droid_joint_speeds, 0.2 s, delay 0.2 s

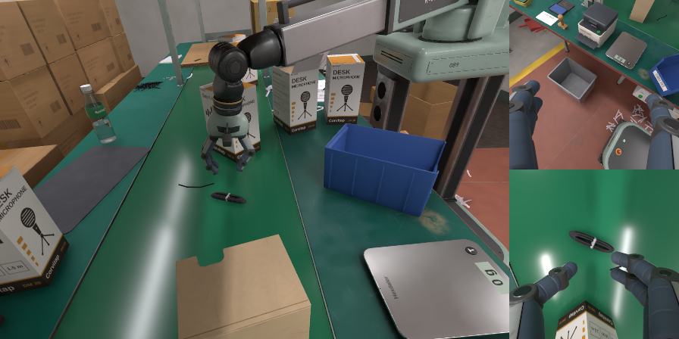R joints 67 83 237 -7 -77 21, 292 -804 851, -7 -14 -99, 6 -99 14, 41, tips 0 -30 145, 12 29 146, -12 29 147. L joints -6 104 9 33 -78 40, 549 -17 1102, 35 -58 -74, -84 -54 2, 126, tips 0 75 145, 12 -74 147, -12 -74 147. Torso joints 665. Camera 848 -739 1210, -83 0 -56, 5 100 -8

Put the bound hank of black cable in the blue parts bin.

[0.03, -0.03, 0.020, 0.07, 0.01, -0.75, 0.67, 0.000, 0.000, 0.000, 0.000, 0.000, 0.000, 0.000, 0.000, 0.000, 0.00, 0.00, 0.000, 0.00, 0.00, 0.00, 0.00, 0.000, 0.000, 0.000, 0.000, 0.000, 0.000, 0.000, 0.000, 0.000, 0.000]
